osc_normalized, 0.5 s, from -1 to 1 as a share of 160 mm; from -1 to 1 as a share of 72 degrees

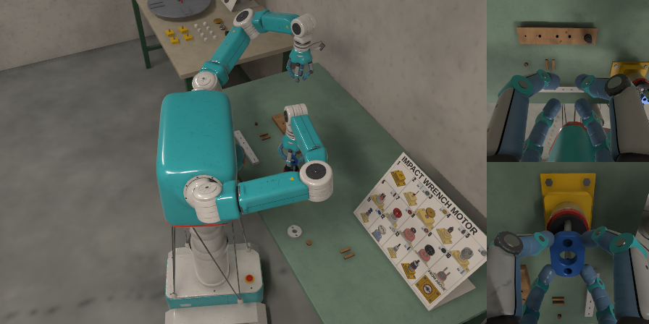R 346 27 162, 0 -1 -100, -90 44 -1, 41, tips 0 -27 123, 27 0 123, 0 27 123, -28 0 123. L 403 299 332, 0 -1 -100, 91 -42 0, 26, tips 0 19 123, 20 0 124, 0 -20 123, -20 0 123. Base. Camera 105 -1058 1329, 4 68 -73, 100 -7 -2

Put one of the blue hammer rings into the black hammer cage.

[0.003, -0.001, -0.060, -0.002, 0.001, 0.000, 0.58, 0.000, 0.000, 0.000, 0.000, 0.000, 0.000, 0.000, 0.000, 0.000, 0.000, 0.000, 0.000, 0.000, 0.000, 0.000, 0.000, 0.000, 0.000, 0.60, 0.000, 0.000, 0.000, 0.000, 0.000, 0.000, 0.000, 0.000, 0.000, 0.000, 0.000, 0.000, 0.000, 0.000, 0.000]
